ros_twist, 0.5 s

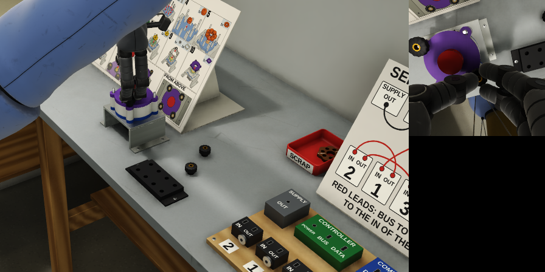R 586 -50 134, 0 0 -100, -45 -89 0, 0, tips 0 -9 173, 15 12 177, -15 14 178. Camera -158 -977 832, 60 57 -56, 71 -70 5

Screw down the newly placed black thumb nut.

twist: {linear: {x: 0.003, y: -0.004, z: -0.001}, angular: {x: 0.00, y: 0.00, z: -1.84}}
gripper: {position: 0.000}
thumb: {thumb_x: 0.000, thumb_y: 0.007, thumb_z: -0.003}
index: {index_x: 0.000, index_y: -0.005, index_z: -0.001}
middle: {middle_x: 0.000, middle_y: -0.004, middle_z: 0.000}
